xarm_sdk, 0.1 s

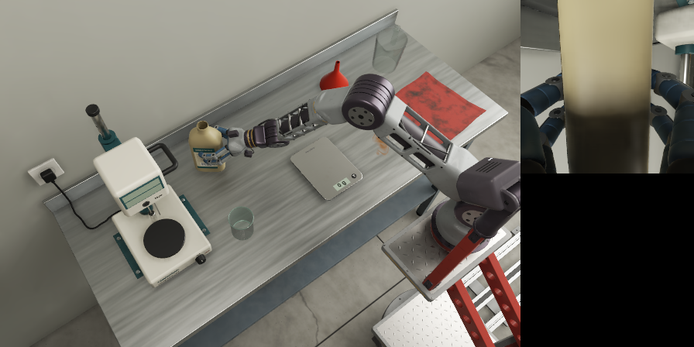R 915 479 135, 57 75 -34, -80 60 -1, 56, tips 19 -36 146, 18 37 146, -18 36 146, -18 -36 146. Base. Camera 97 792 1377, 43 -28 -86, -57 -82 -2
arm.set_servo_cartesian([914.8, 478.9, 134.8, -179.1, 70.4, -126.1])
arm.set_gripper_position(379)
arm.move_thumb(18.5, -35.5, 146.3)
arm.move_index(18.4, 36.8, 146.2)
arm.move_middle(-18.4, 36.4, 146.3)
arm.move_ring(-18.4, -35.8, 146.0)
base.move(0.0, 0.0, 0.0)

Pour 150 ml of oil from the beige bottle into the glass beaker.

arm.set_servo_cartesian([914.3, 478.8, 146.5, -178.9, 70.4, -126.1])
arm.set_gripper_position(278)
arm.move_thumb(18.4, -9.4, 138.7)
arm.move_index(18.4, -2.2, 132.6)
arm.move_middle(-18.4, -3.5, 132.7)
arm.move_ring(-18.4, 2.5, 133.1)
base.move(0.0, -0.2, 0.0)
